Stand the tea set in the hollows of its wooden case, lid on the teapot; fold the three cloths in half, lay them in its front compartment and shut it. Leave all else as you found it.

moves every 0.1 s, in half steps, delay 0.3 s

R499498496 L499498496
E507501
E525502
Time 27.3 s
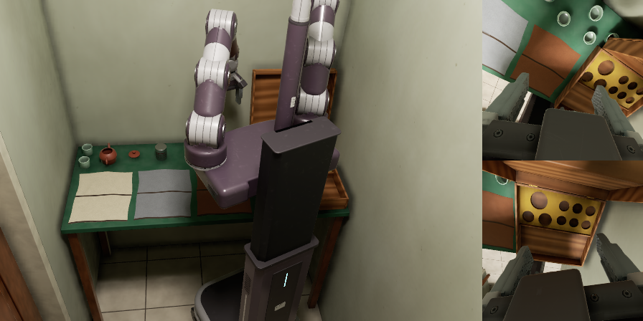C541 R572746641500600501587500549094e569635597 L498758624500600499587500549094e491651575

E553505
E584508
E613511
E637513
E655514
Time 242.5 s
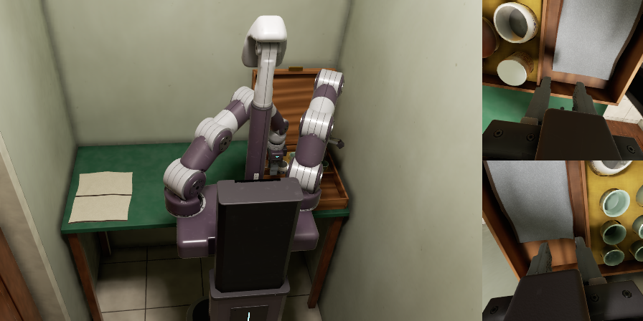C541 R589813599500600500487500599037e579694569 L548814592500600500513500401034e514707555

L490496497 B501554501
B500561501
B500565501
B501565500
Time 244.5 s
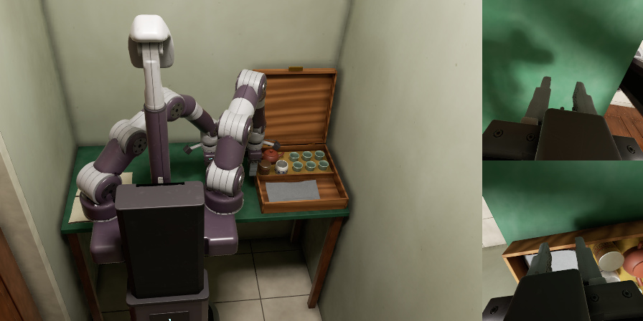C541 R526813591500600500486500599037e516694561 L484814584501600500514500401034e451707547

R475498494 L475498494500484500500
R467498493 L466498495500478500500
R459498492 L459500492500472500500
R455500492 L453500491500468500500
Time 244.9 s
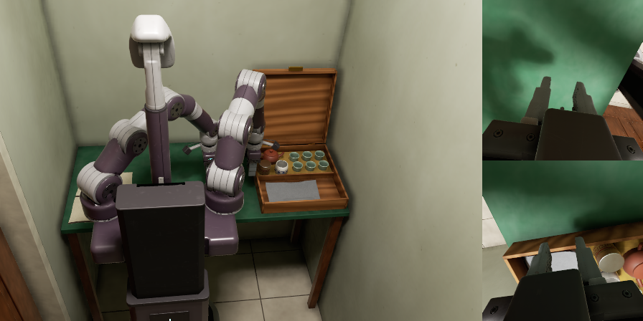C541 R525813591500600500486500599037e516694561 L483814584500600500518500402034e450706547

R452500493 L451500493500466500500
R452498493 L451500493500466500500
R453498491 L451500493500466500500
R455500492 L451500491500466500500
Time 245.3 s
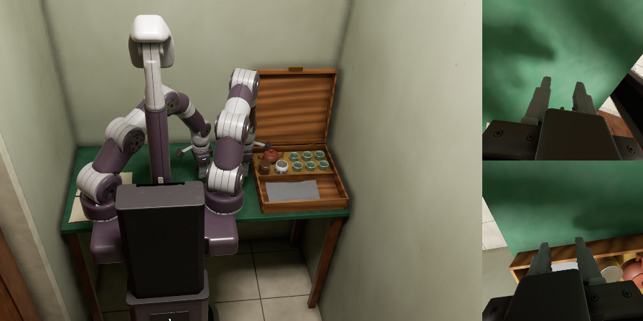C541 R516813590500600500486500599037e511693562 L474814583501600500538500408034e446703548

R454500493 L451500491500466500500
R454498493 L451500493500466500500
R455498492 L451500493500466500500
R457500492 L451500493500466500500
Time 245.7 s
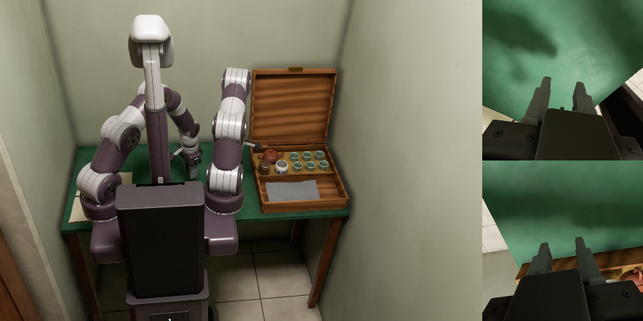C541 R507814589500600500486500599037e504692562 L464814582501600500560500420034e441700548

R457500492 L453498491498466500500
R457500492 L453500491498466500500
R457498492 L451500493500466500500
R457498492 L451500493500466502503
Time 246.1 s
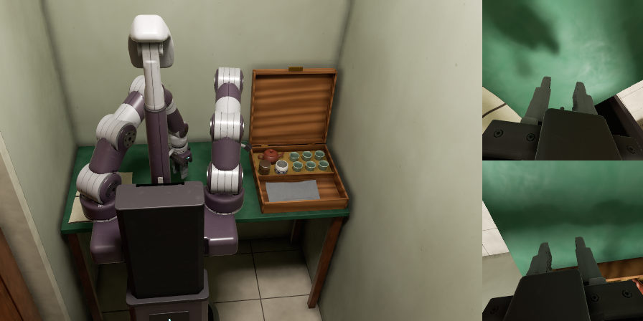C541 R497814588500600500486500599037e498692562 L454815581501600500578499437034e436698549

R456498494 L451500491500466502500
R458500494 L451500491500466500500
R458500494 L451500491500466500500
R459500492 L452498493500466500500
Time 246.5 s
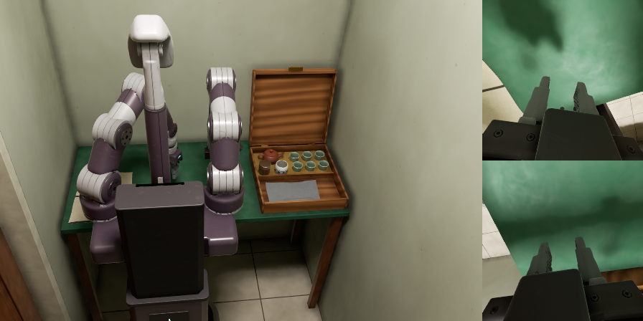C541 R488814587500600500486500599037e492692561 L444815580501600500591499459037e430696550

R459500492 L452500493500466500500
R459500492 L451500493500466500500
R458498494 L451500493500466502500
R460498494 L452500493500466502500
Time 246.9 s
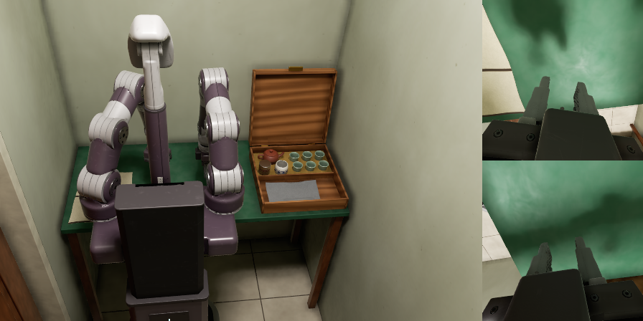C541 R480814586500600500486500599037e487692560 L434815579501600500599499483037e424694550

R461500492 L453500491500466500500
R459500492502500500500 L453500491500466500500
R459500492 L452500493500466500500
R459500492 L453500491500466502500
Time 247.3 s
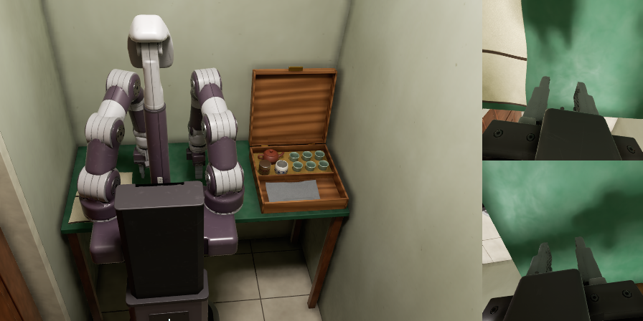C541 R471814585500600500486500599037e481693559 L424815578501600500600499508037e418693551

R460500494 L453500491500466502500
R458498494 L452500493500466500500
R458498494 L452500493500466500500
R457500492500500502503 L452500493500466500500
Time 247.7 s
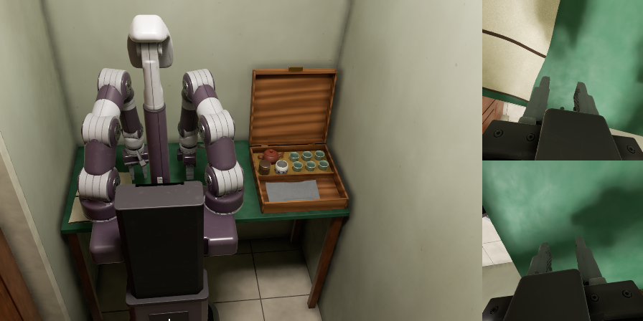C541 R462815583500600500486500599037e475694558 L414816576501600500595499532037e411693551

R457500492 L452500493500466502500
R456500494 L453500491500466502500
R454500493 L453500491500466502500
R455500492 L453500491500466500500
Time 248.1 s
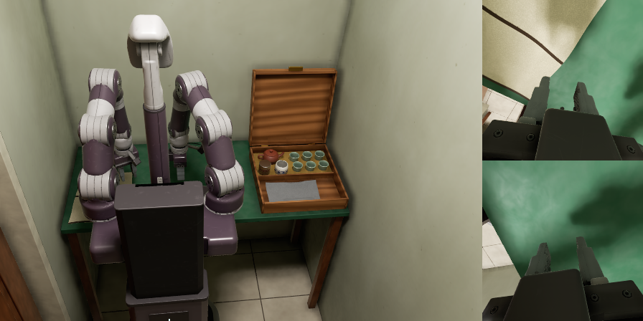C541 R455815582500600500486500599040e470695556 L405816576501600500585499552037e404693551

R453500491 L452500493500466500500
R451500493 L452500493500466500500
R451500493 L454500493500466502500
R449500493 L455500492500466502500
